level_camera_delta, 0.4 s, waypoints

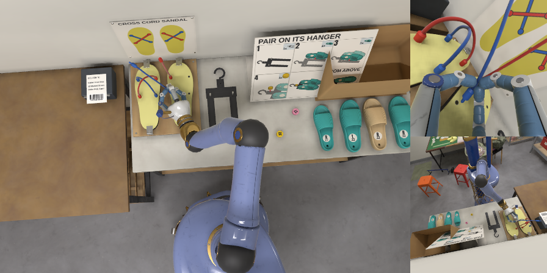R -149 1315 425, -43 20 88, 80 -36 48, 4, tips 0 -12 133, 7 5 132, -8 5 132. Base. Camera 2160, -1 98 18, 100 1 0

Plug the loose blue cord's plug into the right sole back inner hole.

R497508499500500500496t500503498i499498499m502499498 B500500500
